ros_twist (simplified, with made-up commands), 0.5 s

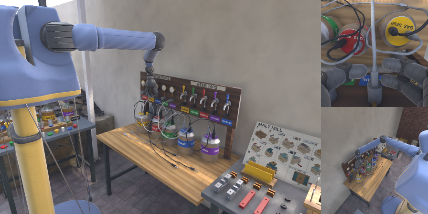R 877 70 356, 12 -1 -99, -3 100 -2, 23, tips 0 -23 159, 15 22 160, -15 22 160. Base. Camera -212 -1355 845, 61 73 -31, 77 -64 2

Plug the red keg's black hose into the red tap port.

twist: {linear: {x: -0.165, y: -0.094, z: 0.058}, angular: {x: 0.00, y: -0.01, z: -0.23}}
gripper: {position: 0.023}
thumb: {thumb_x: 0.000, thumb_y: 0.000, thumb_z: 0.000}
index: {index_x: 0.000, index_y: 0.000, index_z: 0.000}
middle: {middle_x: 0.000, middle_y: 0.000, middle_z: 0.000}
cmd_vel: {linear: {x: 0.000, y: 0.000}, angular: {z: 0.000}}
